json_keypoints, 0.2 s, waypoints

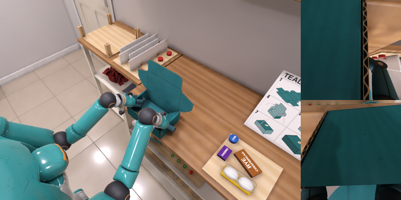R 625 -88 886, 55 4 -84, -4 100 2, 64, tips 0 -40 145, 12 44 147, -12 38 146. L 625 106 908, 77 1 -64, -2 100 -1, 5, tips 0 17 145, 12 -6 146, -12 -6 146. Base. Camera 247 -405 1646, 43 49 -76, 72 -69 -4
{"right": {"points": [559.1, -92.7, 986.3, 626.6, -130.3, 885.4, 623.2, -46.4, 886.8], "thumb": [0.0, -39.9, 145.5], "index": [11.5, 44.5, 146.7], "middle": [-11.5, 37.9, 146.1]}, "left": {"points": [533.5, 104.1, 984.8, 625.2, 118.3, 907.7, 625.8, 93.0, 907.9], "thumb": [0.0, 16.6, 145.1], "index": [11.5, -5.9, 145.6], "middle": [-11.5, -5.5, 146.1]}, "base": [0.0, 0.0, 0.000]}

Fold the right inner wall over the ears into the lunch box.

{"right": {"points": [559.1, -92.7, 985.2, 626.5, -128.6, 884.3, 623.3, -48.3, 885.6], "thumb": [0.0, -36.9, 145.4], "index": [11.5, 46.3, 146.8], "middle": [-11.5, 37.4, 147.2]}, "left": {"points": [533.6, 104.2, 984.7, 625.3, 115.8, 907.6, 625.8, 95.8, 907.8], "thumb": [0.0, 8.3, 142.0], "index": [11.5, -2.6, 144.4], "middle": [-11.5, 0.8, 143.9]}, "base": [-0.1, 0.0, 0.000]}
